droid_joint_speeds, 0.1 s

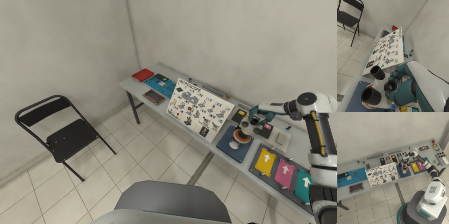R joints 24 47 93 75 -87 -30, 485 -398 280, -6 11 -99, 77 64 2, 21, tips 16 29 125, 24 65 125, 6 65 125, -10 43 56, -22 42 51. Torso joints 444. Base. Camera 70 1 783, 65 7 -76, 10 -99 0

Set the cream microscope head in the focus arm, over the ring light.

[-0.05, 0.01, 0.00, 0.01, 0.05, -0.02, 0.94, 0.000, 0.000, 0.000, 0.000, 0.000, 0.000, 0.000, 0.000, 0.000, 0.000, 0.000, 0.000, 0.000, 0.000, 0.000, 0.000, 0.000, 0.000, 0.00]
